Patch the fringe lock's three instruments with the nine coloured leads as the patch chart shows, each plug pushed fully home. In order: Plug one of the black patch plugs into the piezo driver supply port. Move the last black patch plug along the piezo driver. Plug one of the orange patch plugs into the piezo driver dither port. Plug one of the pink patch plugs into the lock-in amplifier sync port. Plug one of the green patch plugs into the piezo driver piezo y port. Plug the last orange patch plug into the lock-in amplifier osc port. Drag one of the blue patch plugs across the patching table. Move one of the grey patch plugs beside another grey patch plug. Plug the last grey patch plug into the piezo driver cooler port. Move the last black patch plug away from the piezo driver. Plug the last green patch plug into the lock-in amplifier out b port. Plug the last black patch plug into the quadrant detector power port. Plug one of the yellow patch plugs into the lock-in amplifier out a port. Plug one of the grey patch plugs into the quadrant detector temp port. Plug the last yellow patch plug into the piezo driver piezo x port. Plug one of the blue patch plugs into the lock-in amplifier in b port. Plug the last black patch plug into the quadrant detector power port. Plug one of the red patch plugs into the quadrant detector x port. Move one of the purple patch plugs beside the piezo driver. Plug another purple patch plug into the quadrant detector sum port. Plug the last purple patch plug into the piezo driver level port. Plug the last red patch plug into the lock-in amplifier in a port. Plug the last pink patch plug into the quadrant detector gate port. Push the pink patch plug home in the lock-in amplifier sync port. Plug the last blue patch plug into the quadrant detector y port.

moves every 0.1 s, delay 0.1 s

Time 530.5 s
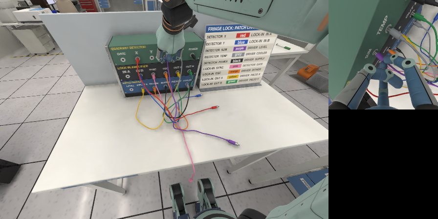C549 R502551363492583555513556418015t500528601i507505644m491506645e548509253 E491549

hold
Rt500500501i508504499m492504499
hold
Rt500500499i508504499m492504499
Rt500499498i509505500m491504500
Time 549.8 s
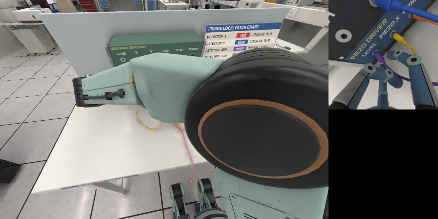C549 R458591355515565575536567435028t500528601i517508646m484509646e520521268 E491549

Ri498501501
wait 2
R498492491i499500500
R496483481
R496476468
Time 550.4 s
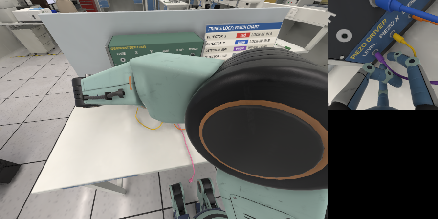C549 R457588353515565575536567435026t500528603i515509647m485508646e521520266 E491549

R499473460498499501500
R508467459494495505500
R518462464490491509500
R527457468489487513500
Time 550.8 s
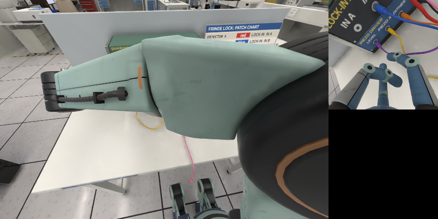C549 R458576337507569572536565434026t500528603i515509647m485508646e536512258 E491549

R531456472490485516500
R536459476494488516500
R541463479496495514500
R546470483497505509500
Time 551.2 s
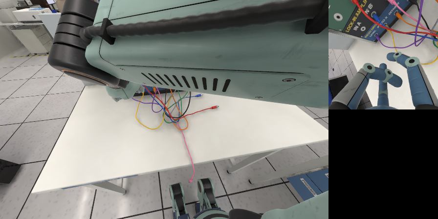C549 R471558325479575563534566433026t500528603i515509647m485508646e565508244 E491549

R550476487497513504500
R552481490497519501500
R554483491498523500500
R553487493498526499500
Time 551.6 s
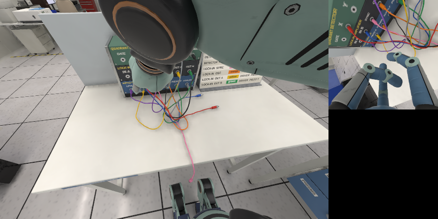C549 R493548319487576564515565426026t500528603i515509647m485508646e578510236 E491549

R555492495498529499500
R555501500499531499500
R555511505499533499500
R551519509499533499500
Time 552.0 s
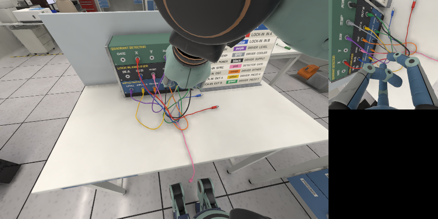C549 R518546318514577562482564425026t500528603i515509647m485508646e581511231 E491549

R548525511499533499500
R547529513500534499500
R544531516501533499500
R537536520501532499500
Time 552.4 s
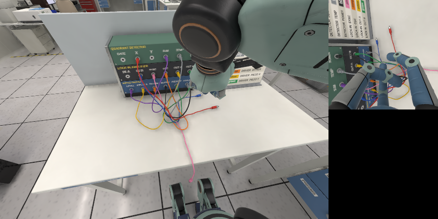C549 R540557322541578548449563441026t500528603i515509647m485508646e569508227 E491549

R529543525500531499500
R518546527500527498500
R511546528501524498500
R506539524501518499500
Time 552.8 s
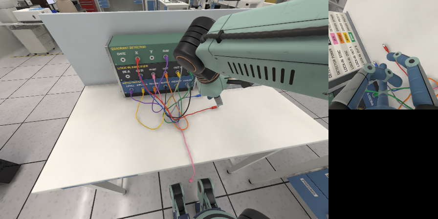C549 R551575332558577526430564468026t500528603i515509647m485508646e553507243 E491549

R503529518501513500500
R501515509500507500500
hold
hold
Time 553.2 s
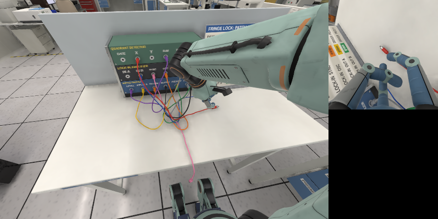C549 R552586338562577516426564480026t500528603i515509647m485508646e549509253 E491549

hold
R507510504
R515520508501499499500
R519525510
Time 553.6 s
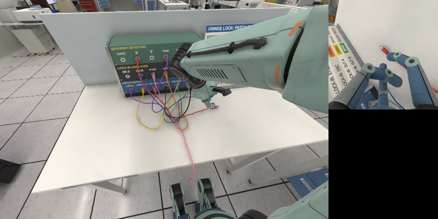C549 R554589339562576517426564480026t500528603i515509647m485508646e548510254 E491549

R518526510
R513525507
R507522504
R503513501
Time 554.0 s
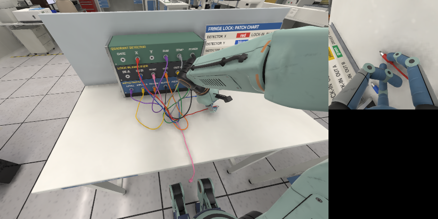C549 R561600343563576517427565480026t500528603i515509647m485508646e547511259 E491549

R501505500
Ri502506503m499506503
Ri503510504m499509504
Ri505513505m498512504
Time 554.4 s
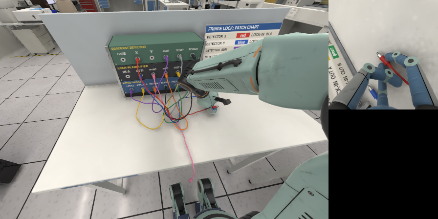C549 R561601343563576518427565480022t500528603i514505646m486506646e547511259 E491549

Ri484496494m516496494
Rt500500499i482495490m518495490
hold
Ri485499492m515499492
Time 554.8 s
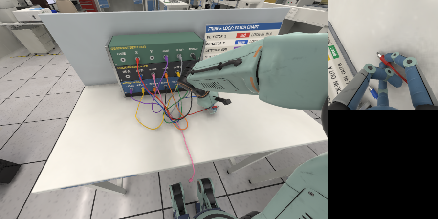C549 R561601343563576518427565480018t500528602i511503645m489503645e547511260 E491549

Rt500500501
hold
hold
hold
